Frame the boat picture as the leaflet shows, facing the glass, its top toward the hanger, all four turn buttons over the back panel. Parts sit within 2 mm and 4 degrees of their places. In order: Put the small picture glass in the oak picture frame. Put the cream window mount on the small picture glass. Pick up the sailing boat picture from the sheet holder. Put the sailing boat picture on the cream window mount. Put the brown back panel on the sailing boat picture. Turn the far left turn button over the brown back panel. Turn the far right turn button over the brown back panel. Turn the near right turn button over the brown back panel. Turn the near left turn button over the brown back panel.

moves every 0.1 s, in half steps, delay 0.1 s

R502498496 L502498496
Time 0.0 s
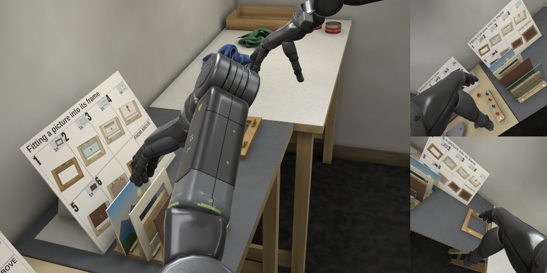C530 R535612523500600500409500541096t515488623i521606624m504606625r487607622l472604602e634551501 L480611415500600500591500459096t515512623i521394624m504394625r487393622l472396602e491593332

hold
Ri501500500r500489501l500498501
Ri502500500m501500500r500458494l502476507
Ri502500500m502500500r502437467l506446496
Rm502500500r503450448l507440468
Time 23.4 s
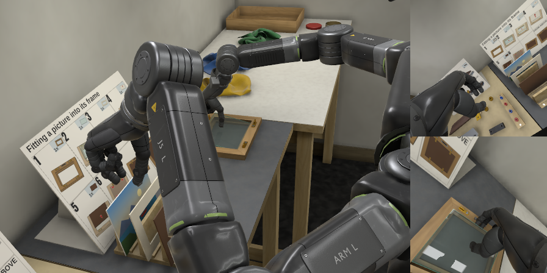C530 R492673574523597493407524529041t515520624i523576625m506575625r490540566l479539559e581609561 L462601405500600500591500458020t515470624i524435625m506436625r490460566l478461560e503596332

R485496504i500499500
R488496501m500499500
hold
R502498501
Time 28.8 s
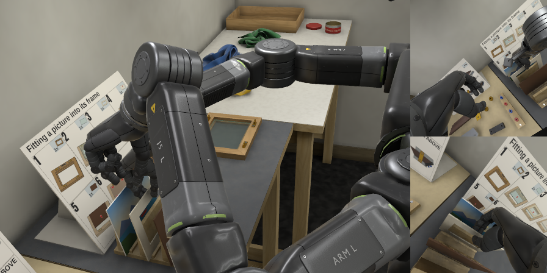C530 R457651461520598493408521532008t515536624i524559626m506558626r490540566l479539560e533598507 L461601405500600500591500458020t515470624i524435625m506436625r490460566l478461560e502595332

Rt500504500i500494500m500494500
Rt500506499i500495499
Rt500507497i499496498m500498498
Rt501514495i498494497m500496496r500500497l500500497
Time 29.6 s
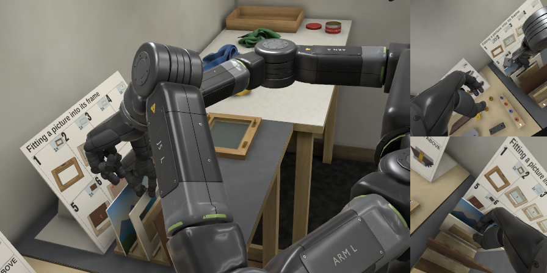C530 R457651461520598493408521532000t515540624i525553625m506553625r490540563l479539557e533598507 L461601405500600500591500458020t515470624i524435625m506436625r490460566l478461560e502595332

R503444512r500500497l500500498
R505432527r500501497l500500498e506460514
R510418549
R515414570r500501498l500501498
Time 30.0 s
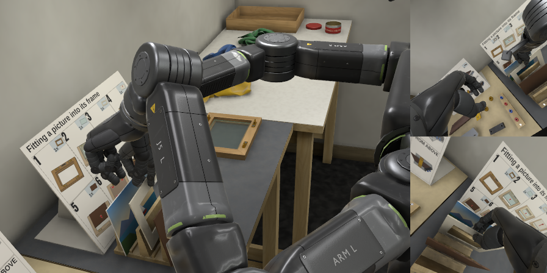C530 R457643463520598493408521532000t515540624i524552626m506553625r490540559l479540554e533593509 L461601405500600500591500458020t515470624i524435625m506436625r490460566l478461560e502595332

R517408584
R517408588i497492496r500501498l500501498
R519408589
R522414593e536460551
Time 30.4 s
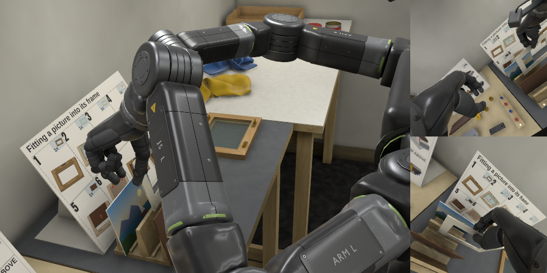C530 R460626477520598493408521532000t515540624i524552626m506553625r490541557l478541552e538585518 L462601405500600500591500458020t515470624i524435625m506436625r490460566l478461560e502596332

R533432598r499501499l500501500e540468559
R540450606501500498500e546476565
R552470614499500497500
R558488615500500496500
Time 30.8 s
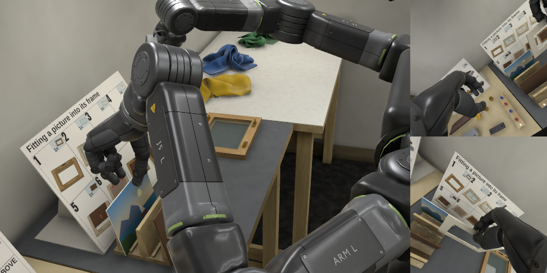C530 R465613495520598493408521532000t515540624i523553625m506553625r490542556l478542551e546579530 L461601405500600500591500458020t515470624i524435625m506436625r490460566l478461560e503595332

R560494614
R561498612500498496500
R562498610500498496500e567506564
R561498612500498496500
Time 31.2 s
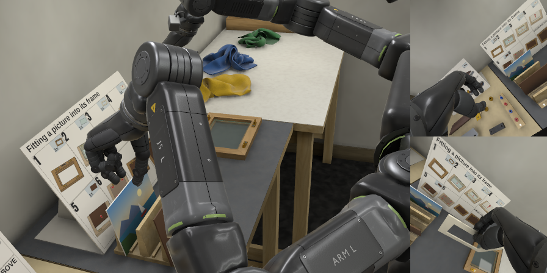C530 R476612517522597493408523532000t515540624i523553625m506553625r490542556l478542551e557580544 L462601405500600500591500458020t515470624i524435625m506436625r490460566l478461560e502596332

R561498612502500496500
R560500614500500496500
R561500612500500496500
R561498612
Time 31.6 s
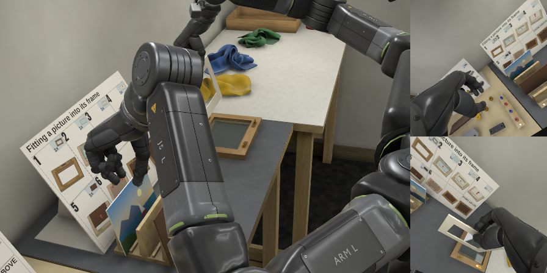C530 R487612538524597494408525531000t515540624i523553625m506553625r490542556l478542551e570582555 L462601405500600500591500458020t515470624i524435625m506436625r490460566l478461560e503596332

R561500612502498496500e560508531
R560508611502498496500e560506527
R554534600500498496500
R545564582500500496500
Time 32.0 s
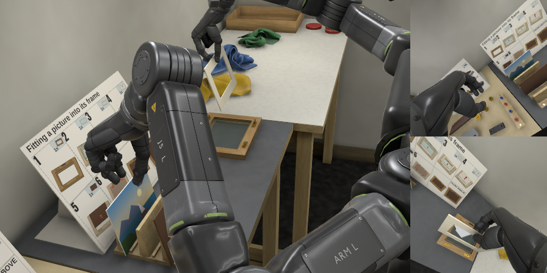C530 R498612559527596494409527530000t515540624i523553625m506553625r490542556l478542551e582584561 L462601405500600500591500458020t515470624i524435625m506436625r490460566l478461560e503596332

R528594552500500496500
R515612525502500496500
R506618505502498496500
R503610499
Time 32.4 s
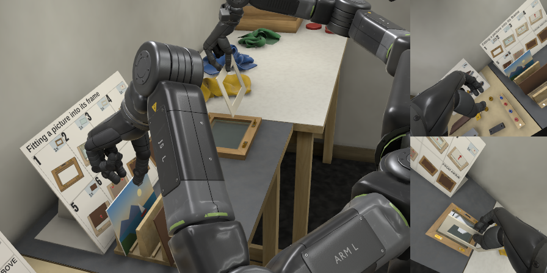C530 R504628571529595494409530530000t515540624i523553625m506553625r490542556l478542551e588592564 L462601405500600500591500458020t515470624i524435625m506436625r490460566l478461560e502596332

R502582496501500498500e504530502
R501556498e502514501
R503526499
R503510499
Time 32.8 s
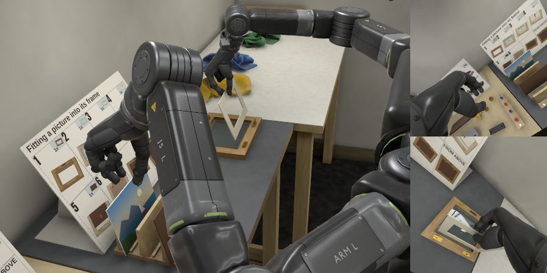C530 R504645571531595495410531530000t515540624i523553625m506553625r490542556l478542551e590598565 L462600405500600500591500458020t515470624i524435625m506436625r490460566l478461560e503595332

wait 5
R501498498
hold
hold
hold
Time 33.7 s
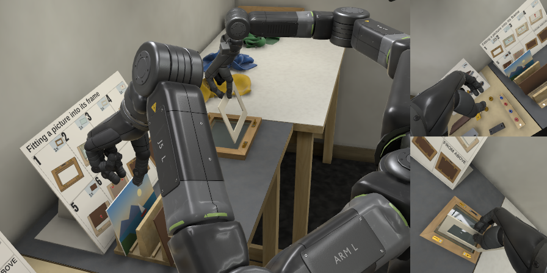C530 R504647571531595495410531530000t515540624i523553625m506553625r490542556l478542551e590598565 L462601405500600500591500458020t515470624i524435625m506436625r490460566l478461560e502596332

R506504496502502501500
R510510494504506500500
R512518493
R510520494
R508516493
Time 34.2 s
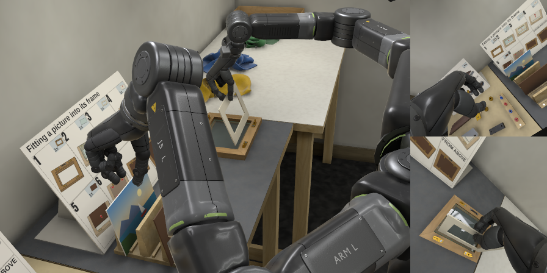C530 R505649570531595496411530533000t515540624i523553625m506553625r490542556l478542551e591599565 L462601405500600500591500458020t515470624i524435625m506436625r490460566l478461560e502596332

R505508489
R503500484
R502498483
R503502493495500502500
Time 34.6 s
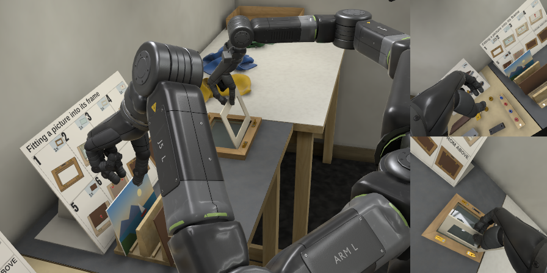C530 R506652568531595496411531533000t515540624i523553625m506553625r490542556l478542551e592600565 L462601405500600500591500458020t515470624i524435625m506436625r490460566l478461560e502596332

R506506505489500504500
R510508512489500504500
R512508508t502512496i499493498m500495498r500501500
Rt501504499i500498499m500498499r500501500
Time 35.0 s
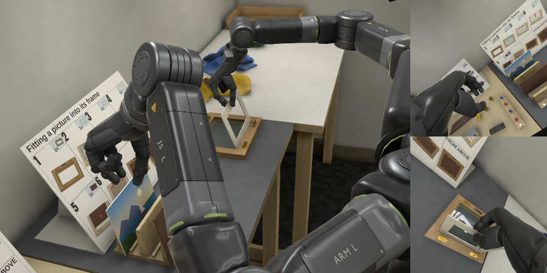C530 R507653568529595491410531531000t515540624i523553625m506553625r490542556l478542551e593601566 L462601405500600500591500458020t515470624i524435625m506436625r490460566l478461560e502596332

R504502500t500499500i500501500m500501500r500499500
Rt500499500r500499500
Rt500499500i500502500m500502500
Rt500498500i500502500m500502500
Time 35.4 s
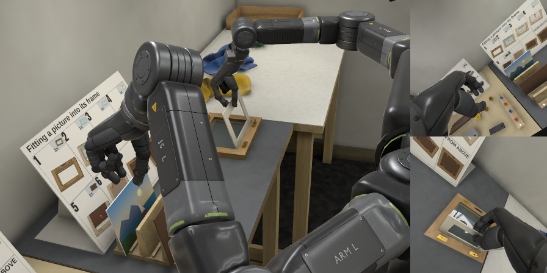C530 R508654569529595491410531531001t514538624i524554625m506554625r490542556l478542551e594601566 L462601405500600500591500458020t515470624i524435625m506436625r490460566l478461560e502596332

hold
Rt500499500i500502500r500500501l500500501
R501498498t501498500i500503500m500502500r500500503l501498503
R496500500501500503500t501497500i500505500m500504500r500499503l501497504
R488504503500498504500t501498500i500503500m500503500r500499507l500499504
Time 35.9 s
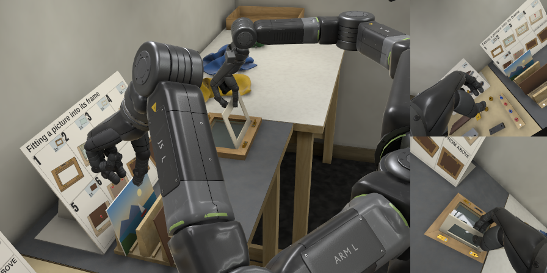C530 R508654569529595491410531531006t514536624i524557625m506557625r490542557l478541552e594601566 L462601405500600500591500458020t515470624i524435625m506436625r490460566l478461560e503596332

R479512506501498507500t500495500i500505500m500505500r500499505l500500503
R473522509501498507500t500497500i500502500m500503500r500499504l500500503
R469530509501498507500t500495500i500505500m500505500r500500502
R471536510501498507500t500498500i500502500m500502500r500500502
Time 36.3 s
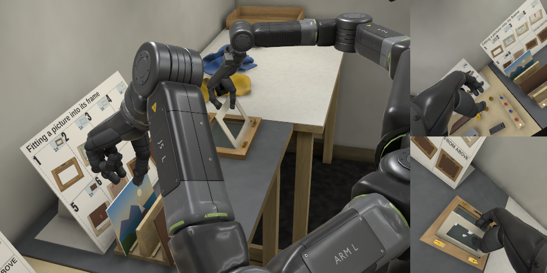C530 R504656570526596491409527530016t515531624i524562625m506562625r490540564l478540557e592603565 L462601405500600500591500458020t515470624i524435625m506436625r490460566l478461560e502596332

R471540508502498505500t500495500i500505500m500505500l501500501
R474542507t500498500i500502500m500502500l501500501
R477538507t500494500i500506500m500506500
R479536506t500498500i500502500m500502500l500499501
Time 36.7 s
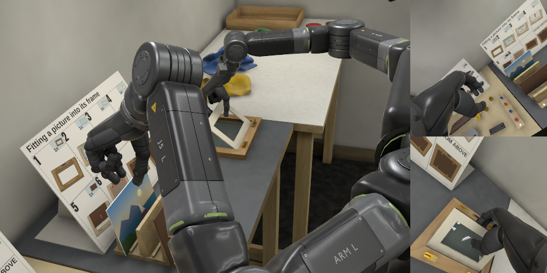C530 R498664572523597492408525529025t515527624i524567625m506567625r490540566l479540559e587606564 L462601405500600500591500458020t515470624i524435625m506436625r490460566l478461560e502596332

R482534505t500495500i500505500m500505500
R485532504t500498500i500502500m500502500
R489524504t500495500i500504500m500504500
R494514504
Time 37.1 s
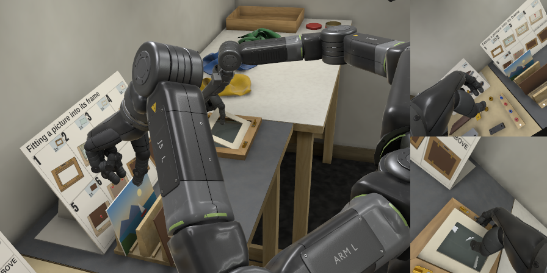C530 R494671573523597492408525529034t515523624i524572625m506572625r490540566l478539559e583610562 L462601405500600500591500458020t515470624i524435625m506436625r490460566l478461560e503596332

R495508502
R492502503
R487498505e481494493
R485496504
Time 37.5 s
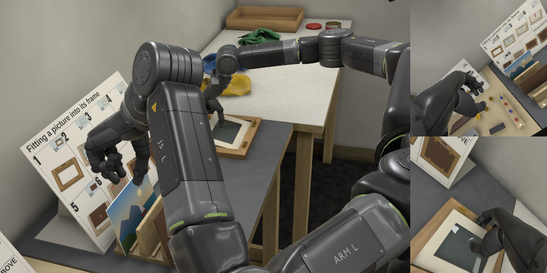C530 R492674573523597492408524529039t514520624i524574625m506574625r490540566l478539560e581611561 L462601405500600500591500458020t515470624i524435625m506436625r490460566l478461560e503596332

R489496504
hold
R500496500
hold
